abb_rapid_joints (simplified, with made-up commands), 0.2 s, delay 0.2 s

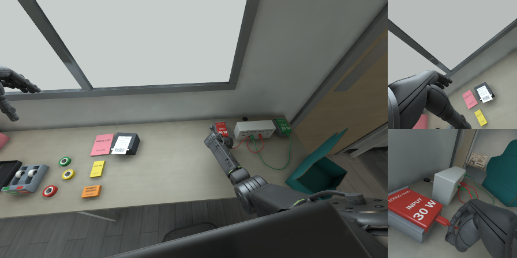R joints 20 3 -12 59 -37 -73 126, 545 -290 40, 39 -5 -92, -13 -99 0, 0, tips 15 32 89, 16 44 91, 5 36 60, -8 34 53, -18 33 48. L joints 153 75 -132 119 88 -73 42, 466 326 540, 0 0 -100, -100 0 0, 81, tips 13 10 103, 18 -89 104, 3 -90 105, -11 -90 102, -24 -88 86. Torso joints 859. Base. Head -12 52. Camera 126 -14 772, 60 -13 -79, -21 -98 0
T_ROB_R: MoveAbsJ [19.5,3.4,-12.0,58.8,-36.9,-72.7,126.0], v10, fine, tool0;
T_ROB_R: g_MoveTo 0.0;
T_ROB_R: Set_thumb [14.9,32.3,89.4];
T_ROB_R: Set_index [16.0,43.6,91.2];
T_ROB_R: Set_middle [5.1,36.4,59.6];
T_ROB_R: Set_ring [-8.4,33.8,53.0];
T_ROB_R: Set_little [-17.8,33.2,47.7];
T_ROB_L: MoveAbsJ [153.2,74.8,-131.5,118.6,88.3,-72.7,41.7], v10, fine, tool0;
T_ROB_L: g_MoveTo 80.6;
T_ROB_L: Set_thumb [12.7,10.4,103.3];
T_ROB_L: Set_index [17.7,-89.1,104.2];
T_ROB_L: Set_middle [3.4,-89.5,105.2];
T_ROB_L: Set_ring [-10.5,-90.1,102.1];
T_ROB_L: Set_little [-23.7,-87.9,85.7];
Set_torso [858.6];
Set_base [0.0,0.0,0.0];
Set_head [-11.9,52.0];

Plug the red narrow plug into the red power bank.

T_ROB_R: MoveAbsJ [20.4,3.4,-12.0,57.6,-36.9,-72.4,126.0], v30, fine, tool0;
T_ROB_R: Set_thumb [17.4,49.7,78.5];
T_ROB_R: Set_index [20.4,25.4,77.4];
T_ROB_R: Set_middle [5.1,36.4,55.4];
T_ROB_R: Set_ring [-8.3,33.8,49.3];
T_ROB_R: Set_little [-17.6,34.0,44.8];
T_ROB_L: MoveAbsJ [153.1,74.6,-131.5,118.5,88.3,-72.6,41.6], v10, fine, tool0;
Set_base [0.2,0.1,0.0];
Set_head [-12.0,52.1];
